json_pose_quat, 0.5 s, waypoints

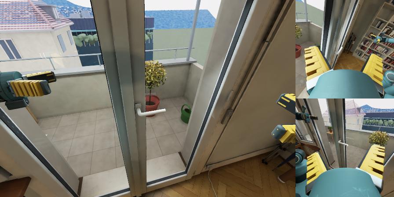R 438 -112 1346, 19 98 -7, 98 -18 12, 87. L 220 432 1387, 86 -51 -7, -49 -85 18, 87. Camera 86 44 1545, 71 41 -58, 50 -86 0
{"right": {"position": [0.438, -0.112, 1.346], "rotation": [0.399, -0.535, -0.498, -0.553], "gripper": 0.087}, "left": {"position": [0.220, 0.432, 1.387], "rotation": [0.240, 0.720, -0.127, 0.639], "gripper": 0.087}}

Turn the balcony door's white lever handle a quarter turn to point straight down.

{"right": {"position": [0.451, 0.000, 1.220], "rotation": [0.204, -0.649, -0.600, -0.422]}, "left": {"position": [0.219, 0.432, 1.387]}}
